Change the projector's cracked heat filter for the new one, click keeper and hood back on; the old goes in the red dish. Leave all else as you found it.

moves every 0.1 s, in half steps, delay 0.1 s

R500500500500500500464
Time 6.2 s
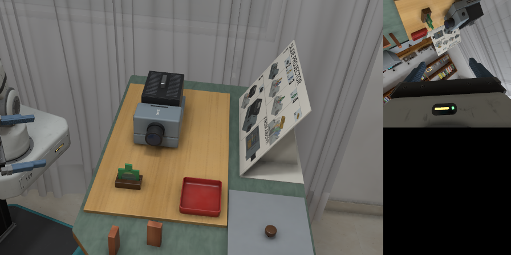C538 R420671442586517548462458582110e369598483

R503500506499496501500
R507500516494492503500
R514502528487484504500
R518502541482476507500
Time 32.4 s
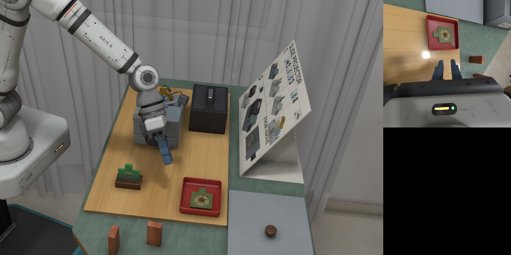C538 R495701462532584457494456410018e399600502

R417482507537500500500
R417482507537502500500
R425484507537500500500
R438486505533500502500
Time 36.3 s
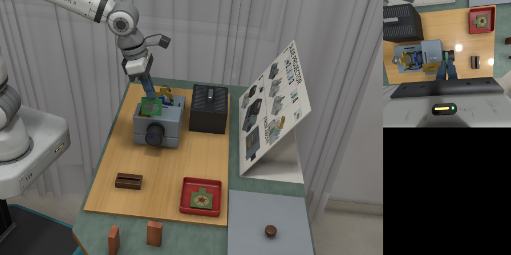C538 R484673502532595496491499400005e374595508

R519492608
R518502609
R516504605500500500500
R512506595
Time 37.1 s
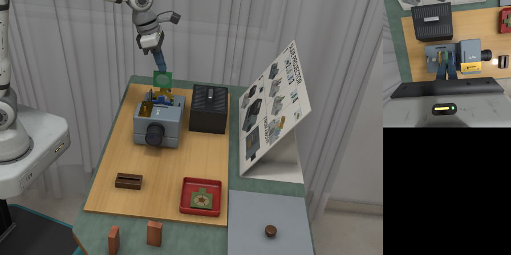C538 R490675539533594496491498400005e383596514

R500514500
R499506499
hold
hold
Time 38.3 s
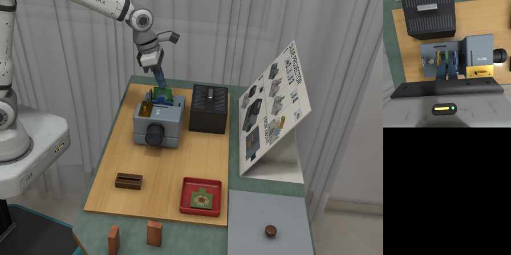C538 R489690539533594496491499400005e388597515

R500500500
hold
R500502500
R500512500
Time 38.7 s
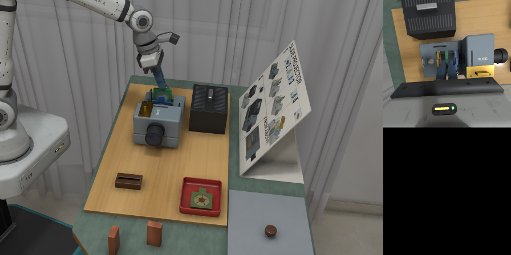C538 R489691539533594496491499400005e389597515

R500526500
R500532500
R500530500
R499524499
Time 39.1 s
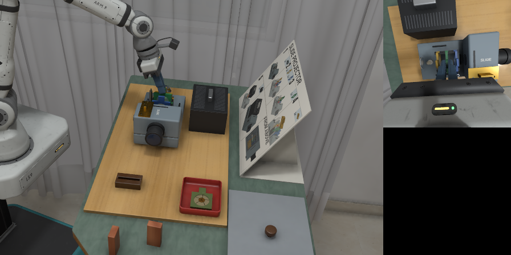C538 R490696539533594496491499400005e390598516

R500516500
R500508500
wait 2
R500500500
hold
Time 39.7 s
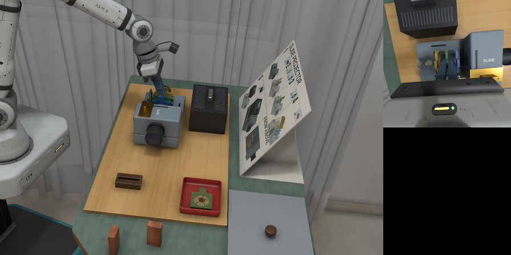C538 R489698539533594496491499400005e392598516

hold
hold
R500500500500500500510
R500500500500500500508
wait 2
R497492500
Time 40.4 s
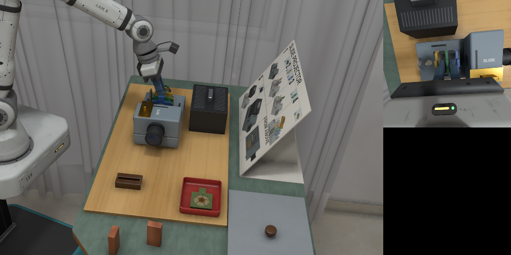C538 R490698539533594496491499400013e392598516

R490474501
R480456494
R470450479
R463452457
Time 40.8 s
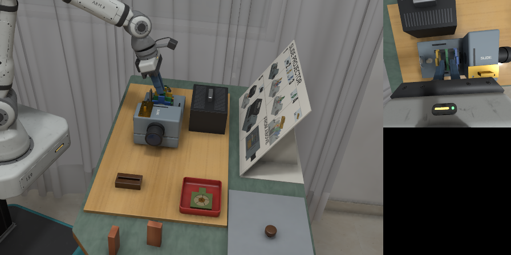C538 R488694539533594496491499400013e388597515

R456458436501500501500
R454464425501500501531
R455468426
R464476438
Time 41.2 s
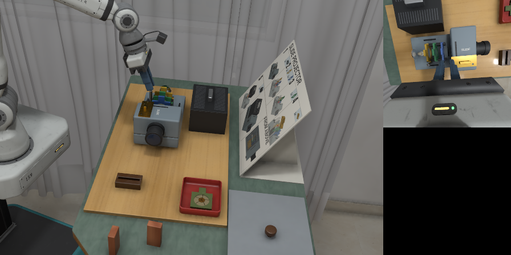C538 R479685527533594497491500400013e375595510

R475490455
R489502469
R500512486
R504516496
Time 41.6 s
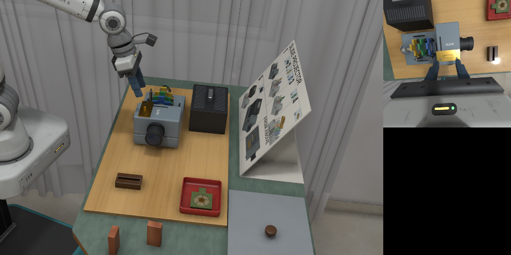C538 R474682517533594497491500400044e367595509

R503512500500498500500
hold
R500498500
hold
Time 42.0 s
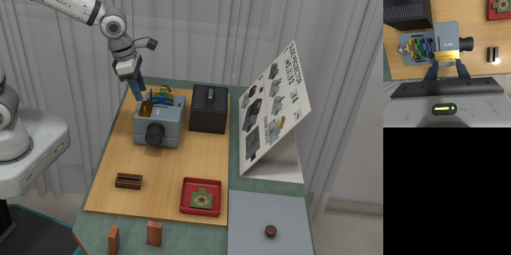C538 R474684516532595497492500400044e368595509

R503508500
R510528499
R516544499
R517546500
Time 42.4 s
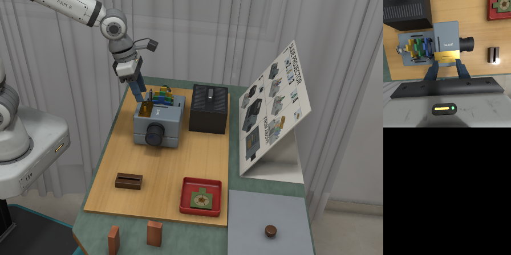C538 R475686516533595497492500400044e370595509

R511534500500500500460
R507518499500500500460
R503508500500500500460
hold
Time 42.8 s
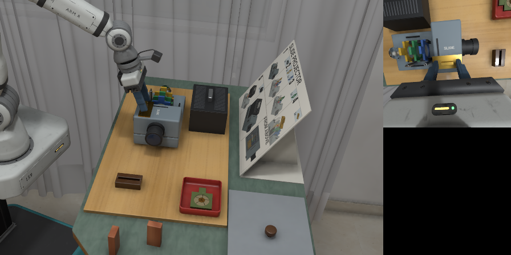C538 R478694516532595497492500400043e376595509

R500500500500500500466
hold
hold
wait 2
R500480500
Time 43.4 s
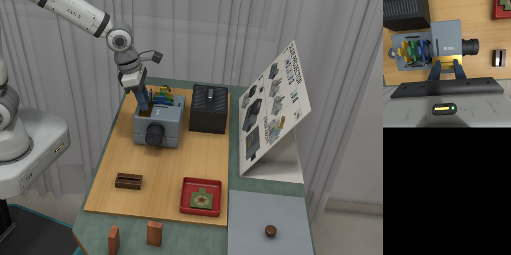C538 R478694516532595497492500400031e376595510

R500464506
R503464528
R508478554
R515490581
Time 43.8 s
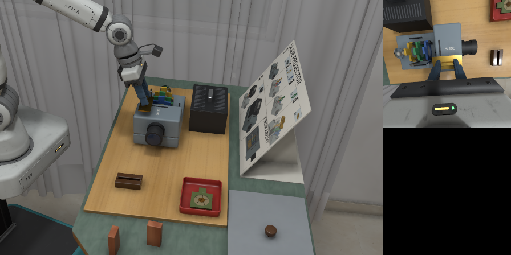C538 R478689518532595497492500400031e374595509

R515496592500502500500
R512502584
R510506564500500500500
R505514534
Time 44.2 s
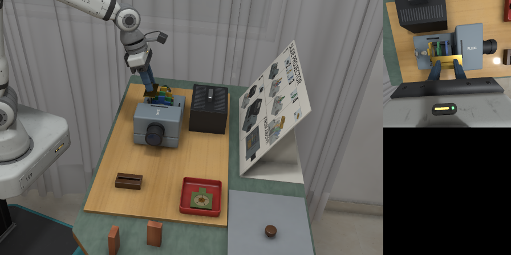C538 R481688535532595496491499400031e379596512

R503520514500500500500
hold
R500504500
hold
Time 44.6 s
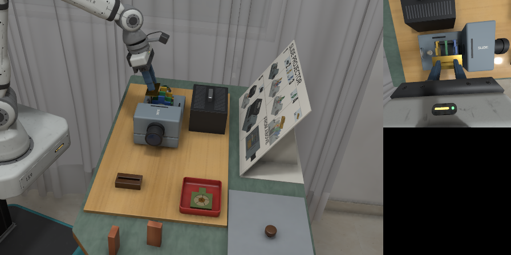C538 R482691540532595496491499400031e383596514

hold
R500514500
R500526500
R500530500
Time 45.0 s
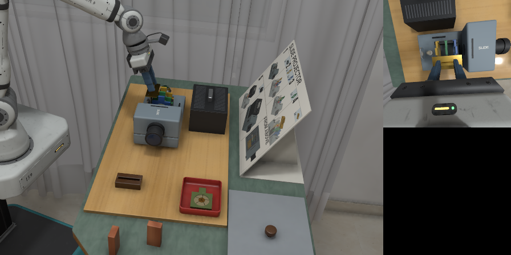C538 R482693540532595496491499400031e383596514

R500522500
R499512499
hold
hold
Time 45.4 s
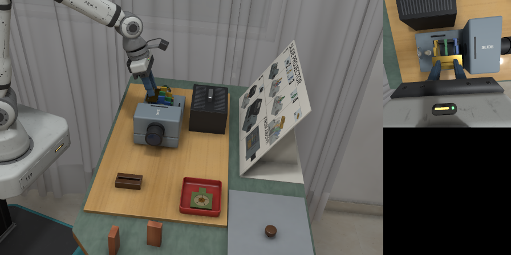C538 R481697540532595496491499400031e385597515

R500510500
R500516500
R500522500
R500526500
R500526500
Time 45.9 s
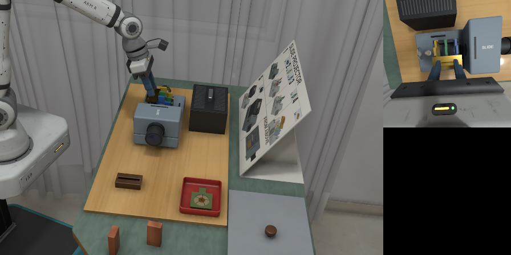C538 R482697540533594496491499400031e385597515

R500524500
R500516500
R500508500
R500500500
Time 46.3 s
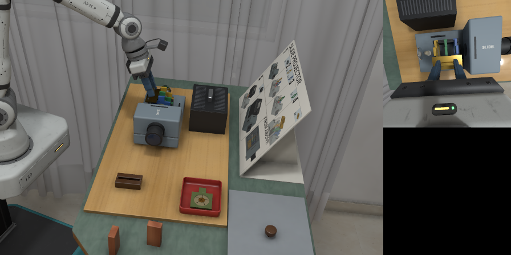C538 R482697540534594496491499400031e385597515

R500496500
R500494500
hold
hold
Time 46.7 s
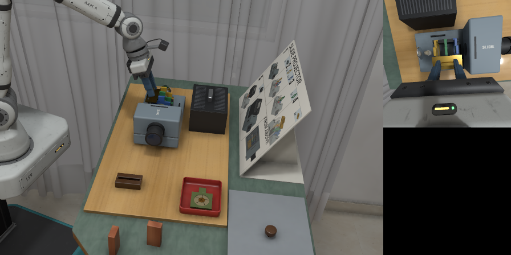C538 R481697540532595496491499400031e385597515

R500498500
hold
hold
hold
R500500500500500500500
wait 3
R500500500500500500510
R500500500500500500509
hold
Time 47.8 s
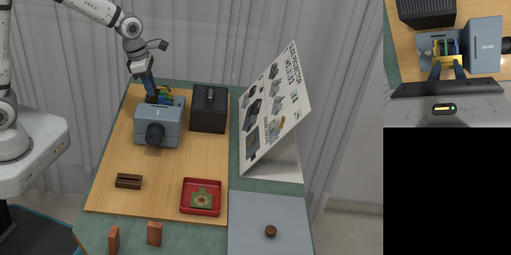C538 R481697540532595496491499400035e385597515

hold
R497494500
R493474501
R493456501
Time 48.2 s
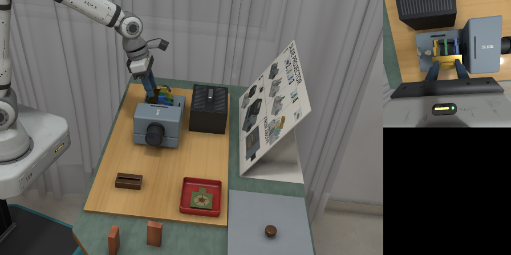C538 R481696540532595496491499400040e385597515

R513458504
R541472507500500497500
R575488510500498497500
R598494513500498494534
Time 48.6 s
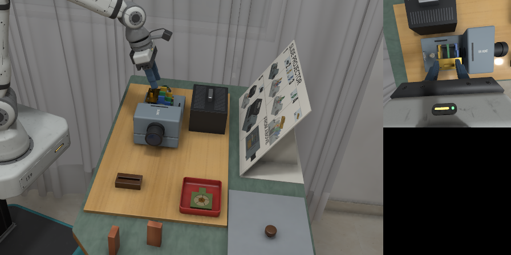C538 R486689541533594496491499400040e384596514

R610498515500500494500
R613498515500500494500
R609496513499500493500
R600498513500498492500
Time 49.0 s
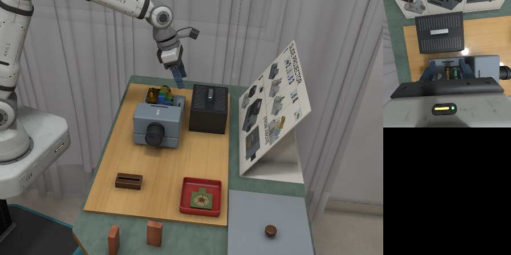C538 R508688544536593497492499400062e400601519

R582502512
R561508507
R537516503500500497500
R517518500
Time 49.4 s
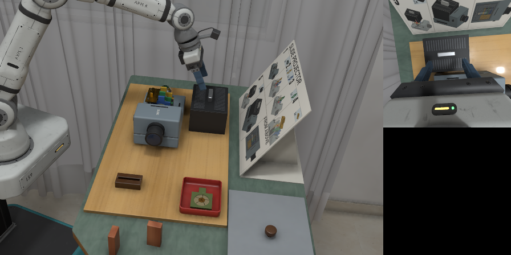C538 R524689546539592497493500400074e414607523

R504512499
hold
hold
hold
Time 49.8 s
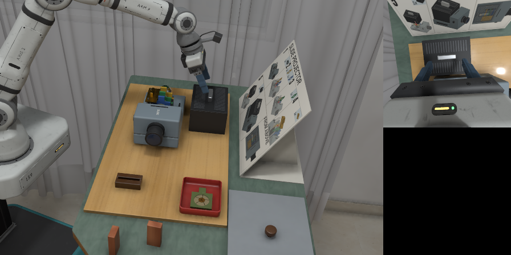C538 R525692546539592497493500400074e416609523

R508520500
R518540499
R521548499
R518538499500500500460
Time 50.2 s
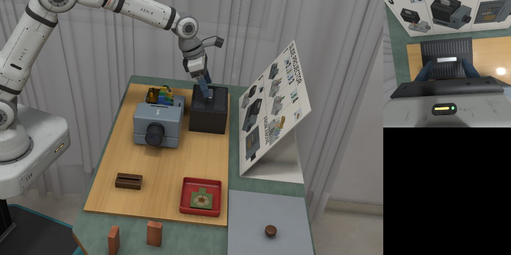C538 R527697546539592497493500400074e418610524

R510522499500500500460
R506512500500500500460
hold
R499498501500500500460
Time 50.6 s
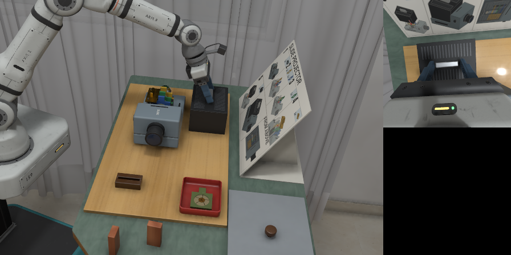C538 R529701546539592497493500400060e422612524

R499498499500500500460
R499498499500500500490
R500498500500500500490
R500498500500500500490
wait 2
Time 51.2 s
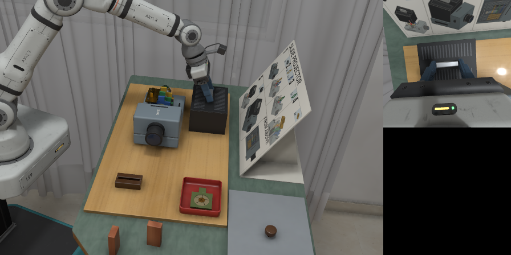C538 R529701546539592497493500400056e422612524

hold
hold
hold
R499498501
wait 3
R499474499
R499446499
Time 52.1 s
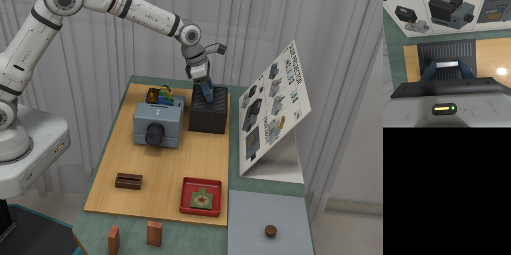C538 R529701546539592497493500400056e422612524

R494418500
R486404500
R470400501
R452404500
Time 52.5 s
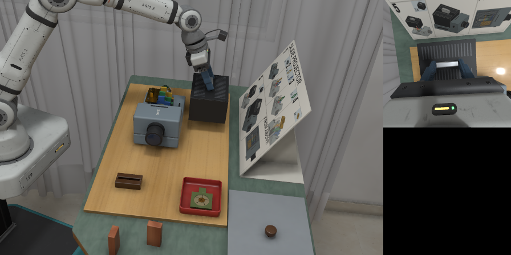C538 R528687546539592497493500400056e417609523

R438414500
R429424500
R415442500
R407462500500502500500
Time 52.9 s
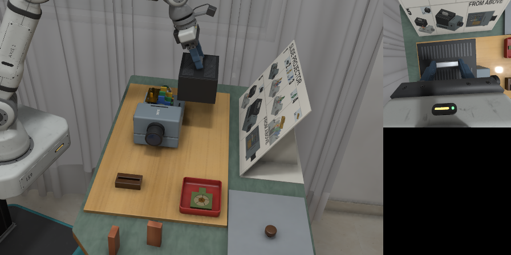C538 R516669546540592497493500400056e404603520

R402480498
R408492498
R426504500
R449514500
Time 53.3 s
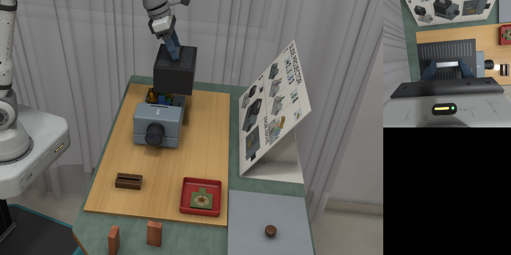C538 R497664545540592497492500400056e387597516

R475520500
R492520500
R499512501
hold
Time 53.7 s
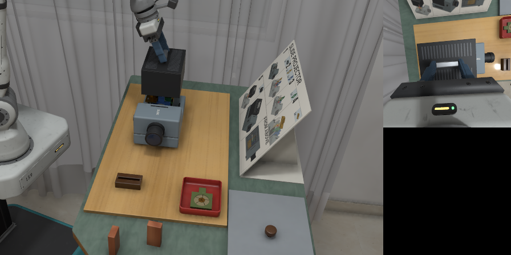C538 R490667545540592497492500400056e381596514

hold
hold
R501524499
R501550499
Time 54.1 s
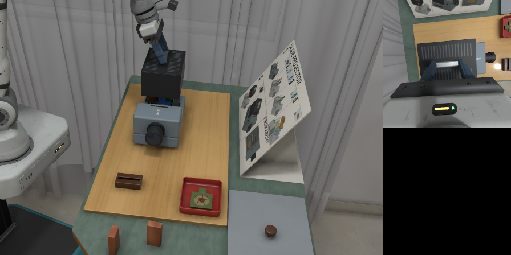C538 R490668546540592497492500400056e381596514

R500574500
R500576500
R499566499
R499548499
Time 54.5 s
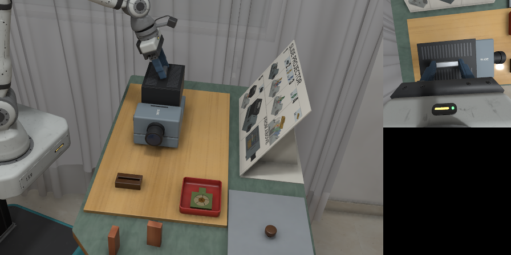C538 R491683545540592497492500400056e385597515

R497532500
R499522501
hold
hold
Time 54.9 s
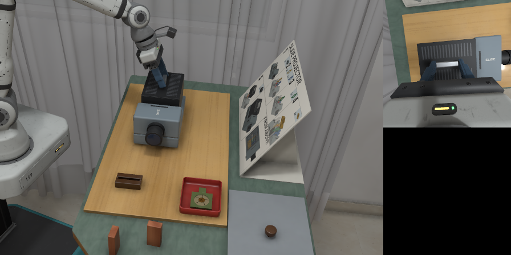C538 R490689545539592497492500400056e387597516

R500508500
R500516500
R500520500
R501524499
R501526499
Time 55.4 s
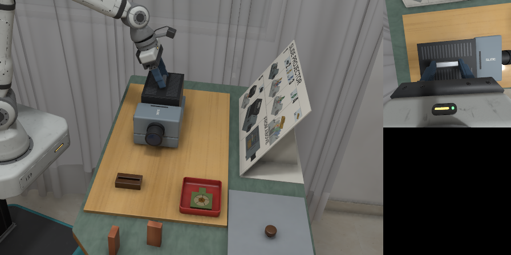C538 R490690545540592497492500400056e388597517

R500522500
R500516500
R500506500
R500500500
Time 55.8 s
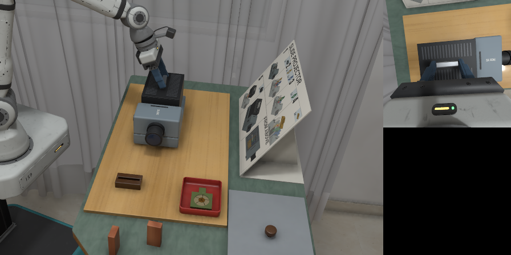C538 R490690545541591497492500400056e387597516

R500494500
hold
R500492500
hold
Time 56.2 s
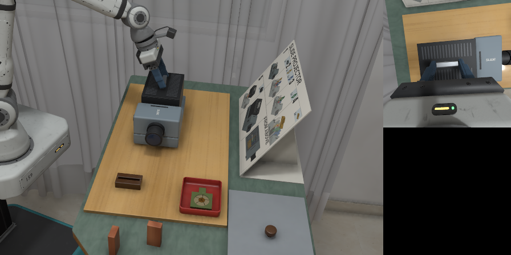C538 R490690545540592497492500400056e387597516

hold
R500498500
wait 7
R500500500500500500510
R500500500500500500509
hold
hold
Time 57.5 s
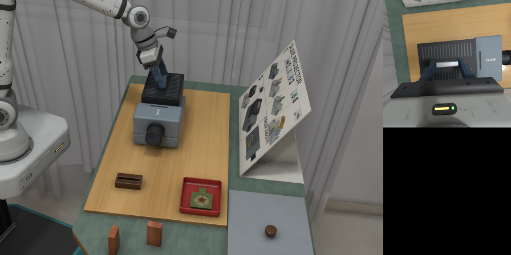C538 R491690545540592497492500400063e388597516

R497496500
R490478501
R482454501
R472432503
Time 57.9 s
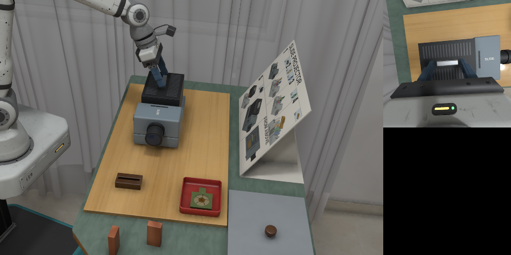C538 R489687546540592497492500400065e386597516

R466420503
R466420503
R469428503
R476446501
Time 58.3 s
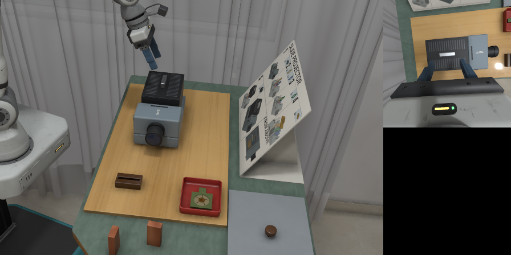C538 R483671546540592497492500400065e377595512

R482462501
R490478501
R496488501
hold
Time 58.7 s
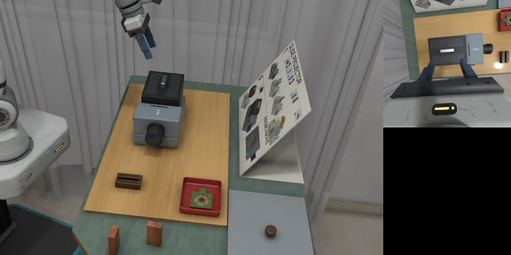C538 R480664546540592497492500400065e372595510

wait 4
R501502499
hold
hold
hold
